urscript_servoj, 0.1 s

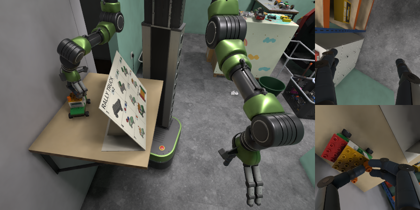R joints -3 -3 97 -30 -98 -75, 456 -231 115, 12 16 -98, 22 96 18, 6, tips 0 -13 129, 12 10 131, -12 10 131. L joints 28 38 44 0 -101 0, 617 500 140, 31 16 -94, -83 -43 -34, 126, tips 0 75 145, 12 -74 147, -12 -74 147. Torso joints 835. Base. Camera 921 316 662, -69 -22 -69, -34 94 4
servoj([-0.0568, -0.0539, 1.6981, -0.5157, -1.7084, -1.3051]) # right
rq_move(242) # right
set_thumb([0.000, -0.013, 0.129]) # right
set_index([0.012, 0.010, 0.131]) # right
set_middle([-0.012, 0.010, 0.131]) # right
servoj([0.4807, 0.6575, 0.7664, 0.0008, -1.7679, -0.0025]) # left
rq_move(0) # left
set_thumb([0.000, 0.075, 0.145]) # left
set_index([0.012, -0.074, 0.147]) # left
set_middle([-0.012, -0.074, 0.147]) # left
set_torso([0.835])
set_base([0.000, 0.000, 0.0000])

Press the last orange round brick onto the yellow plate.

servoj([-0.0601, -0.0527, 1.6862, -0.5239, -1.7043, -1.2998]) # right
rq_move(255) # right
set_thumb([0.000, -0.010, 0.127]) # right
set_index([0.012, 0.008, 0.130]) # right
set_middle([-0.012, 0.008, 0.130]) # right
set_base([0.000, 0.000, -0.0001])
